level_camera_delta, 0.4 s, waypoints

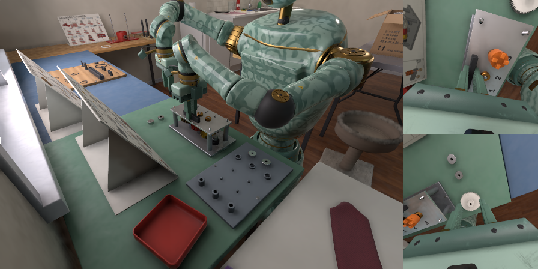R -141 330 789, -1 100 -1, -52 0 85, 39. L -41 358 600, -1 100 0, 75 0 67, 12. Base. Camera 461, -1 59 81, 100 1 0

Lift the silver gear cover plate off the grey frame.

R500500500500501500500 L500471501500500500488 B500500500
